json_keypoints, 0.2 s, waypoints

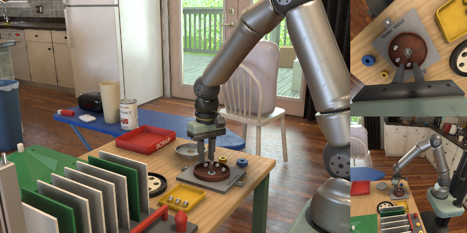R 454 -86 53, 0 0 -100, 49 87 0, 24. Base. Camera -58 817 533, 54 -78 -32, -83 -56 -2
{"arm": {"points": [453.6, -86.3, 173.2, 443.4, -105.3, 53.1, 464.9, -67.4, 53.2]}, "base": [0.0, 0.0, 0.000]}

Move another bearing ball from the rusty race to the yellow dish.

{"arm": {"points": [453.5, -86.2, 165.7, 443.4, -105.4, 45.6, 464.9, -67.4, 45.7]}, "base": [0.0, -0.1, 0.000]}
